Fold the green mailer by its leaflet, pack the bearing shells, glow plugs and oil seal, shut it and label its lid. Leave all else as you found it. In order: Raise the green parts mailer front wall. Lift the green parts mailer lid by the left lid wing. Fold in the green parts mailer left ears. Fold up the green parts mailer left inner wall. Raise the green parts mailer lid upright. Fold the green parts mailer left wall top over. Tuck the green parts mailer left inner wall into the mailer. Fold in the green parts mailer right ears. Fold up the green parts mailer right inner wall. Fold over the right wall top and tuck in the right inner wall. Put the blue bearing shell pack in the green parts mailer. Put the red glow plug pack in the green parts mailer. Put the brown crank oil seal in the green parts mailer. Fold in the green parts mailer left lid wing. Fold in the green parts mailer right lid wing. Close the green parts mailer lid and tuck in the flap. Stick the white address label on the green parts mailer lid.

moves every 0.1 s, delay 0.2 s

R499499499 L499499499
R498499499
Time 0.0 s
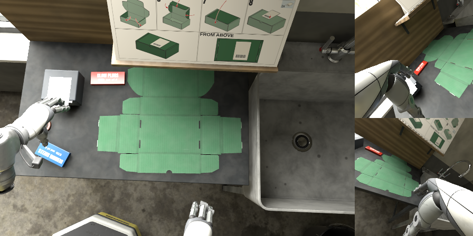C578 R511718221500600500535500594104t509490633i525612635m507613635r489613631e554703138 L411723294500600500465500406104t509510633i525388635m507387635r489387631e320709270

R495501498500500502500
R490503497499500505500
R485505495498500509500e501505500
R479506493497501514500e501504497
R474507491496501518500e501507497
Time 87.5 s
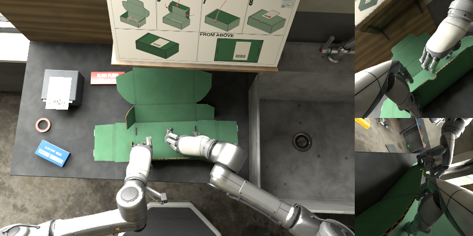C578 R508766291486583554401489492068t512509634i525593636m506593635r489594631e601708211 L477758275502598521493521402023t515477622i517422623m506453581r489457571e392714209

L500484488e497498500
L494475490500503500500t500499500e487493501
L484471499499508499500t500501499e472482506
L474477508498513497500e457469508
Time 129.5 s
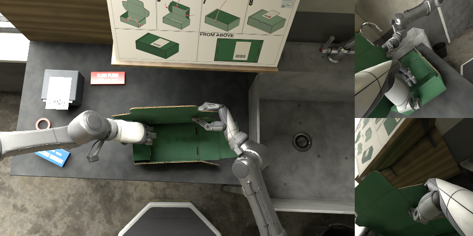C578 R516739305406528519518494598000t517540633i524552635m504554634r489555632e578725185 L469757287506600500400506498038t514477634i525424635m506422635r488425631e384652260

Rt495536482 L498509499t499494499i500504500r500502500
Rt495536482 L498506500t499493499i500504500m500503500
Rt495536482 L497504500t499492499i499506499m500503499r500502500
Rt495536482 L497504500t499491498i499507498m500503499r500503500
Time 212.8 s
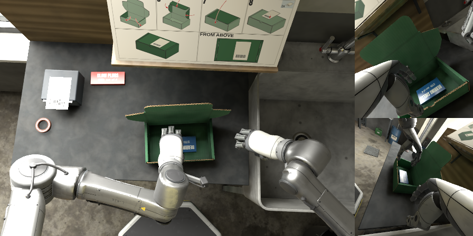C578 R560742277499600500414500551039t514523634i525579636m506579635r489580631e627691191 L499740276500600503505503400069t512493634i525408635m507408636r489407631e413692252

L442499492e444484481
L443499494e445480479
L444500495500501500500e446477476
L446500504e450472477
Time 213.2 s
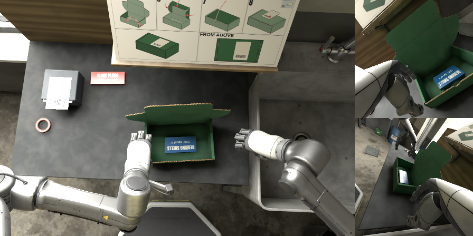C578 R559742277499600500414500551039t514523634i525579636m506579635r489580631e627691191 L475739273500600503505503400069t512492634i525406635m507406636r489406631e390687246

L449500516e458468481
L461499532e473470492
L473499545e488475503
L481499552e497480510
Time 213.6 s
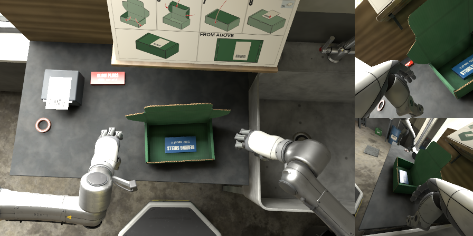C578 R559742276499600500414500551039t514523634i525579636m506579635r489580631e628691191 L453739278500600503504503400069t512492634i525406635m507406636r489406631e369675237

L485499553500500500500e502484513
L486498554e506487515
L487499554501501500500e509489516
L488503553e513495516
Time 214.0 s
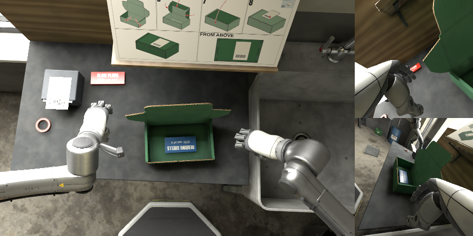C578 R559742277499600500414500551039t514523634i525579636m506579635r489580631e627691191 L445739300500600502504502400069t512492634i525406635m507406636r489406631e366666240

L490508553e518502517
L493514552e523506519
L496519551e527508520
L497522548
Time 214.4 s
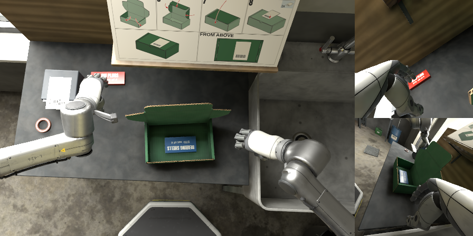C578 R559742277500600500414500551039t514523634i525579636m506579635r489580631e627691191 L440742324500600502503502400069t512492634i525406635m507406636r489406631e371663246

L498523543
L498523530
L499522516
L500514505
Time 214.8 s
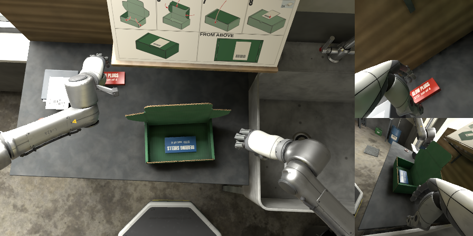C578 R559742277500600500414500551039t514523634i525579636m506579635r489580631e628691191 L439752343500600501503501400069t512492634i525406635m507406636r489406631e383667254

L501505500
hold
hold
L501507499
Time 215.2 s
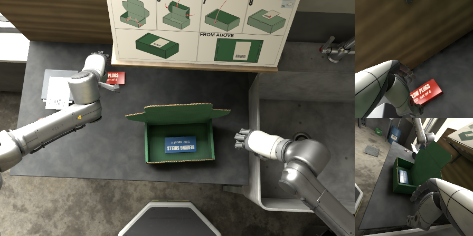C578 R559742277499600500414500551039t514523634i525579636m506579635r489580631e628691191 L439757346500600502503502400069t512492634i525406635m507406636r489406631e388671255

L501513499500501500500
L501517499
L500517500
L501515499
